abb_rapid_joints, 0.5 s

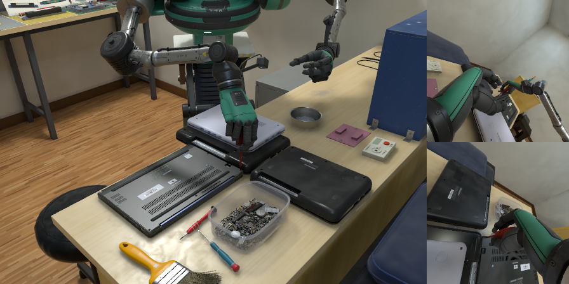R joints 65 18 -64 87 33 -77 39, 580 6 96, -3 -8 -100, 95 31 -5, 9, tips 15 33 124, 24 57 125, 6 58 124, -10 43 56, -22 42 51. L joints -66 58 31 138 41 22 95, 363 211 207, 37 -93 -2, -93 -36 -3, 42, tips 15 -18 124, 23 -75 126, 6 -75 125, -10 -40 66, -21 -39 60. Torso joints 228. Base. Camera 1373 -137 584, -85 8 -51, 11 99 -2
T_ROB_R: MoveAbsJ [65.2,18.2,-63.7,86.9,32.9,-76.7,39.4], vmax, fine, tool0;
T_ROB_R: g_MoveTo 9.3;
T_ROB_R: Set_thumb [15.3,33.0,124.0];
T_ROB_R: Set_index [23.7,57.1,124.6];
T_ROB_R: Set_middle [5.6,57.6,124.4];
T_ROB_R: Set_ring [-9.8,43.5,55.8];
T_ROB_R: Set_little [-21.6,42.3,50.6];
T_ROB_L: MoveAbsJ [-66.1,58.5,31.3,137.6,40.9,22.1,94.9], vmax, fine, tool0;
T_ROB_L: g_MoveTo 41.8;
T_ROB_L: Set_thumb [14.5,-18.1,124.5];
T_ROB_L: Set_index [23.2,-74.8,125.6];
T_ROB_L: Set_middle [5.9,-74.9,125.4];
T_ROB_L: Set_ring [-10.2,-40.4,66.1];
T_ROB_L: Set_little [-21.4,-38.8,59.6];
Set_torso [227.8];
Set_base [0.0,0.0,0.0];

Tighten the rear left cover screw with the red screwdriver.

T_ROB_R: MoveAbsJ [65.1,5.6,-62.1,76.1,17.2,-97.8,73.6], vmax, fine, tool0;
T_ROB_R: g_MoveTo 0.6;
T_ROB_R: Set_thumb [15.5,47.3,119.7];
T_ROB_R: Set_index [22.2,50.9,122.2];
T_ROB_R: Set_middle [5.5,50.1,121.2];
T_ROB_R: Set_ring [-9.9,43.6,55.7];
T_ROB_R: Set_little [-21.2,42.4,50.5];
T_ROB_L: MoveAbsJ [-66.0,58.6,31.3,137.5,41.0,22.1,95.0], vmax, fine, tool0;
T_ROB_L: g_MoveTo 42.0;
T_ROB_L: Set_thumb [14.6,-18.2,124.5];
T_ROB_L: Set_index [23.2,-74.9,125.5];
T_ROB_L: Set_middle [5.9,-75.0,125.4];
T_ROB_L: Set_ring [-10.2,-40.5,65.6];
T_ROB_L: Set_little [-21.1,-38.8,59.6];
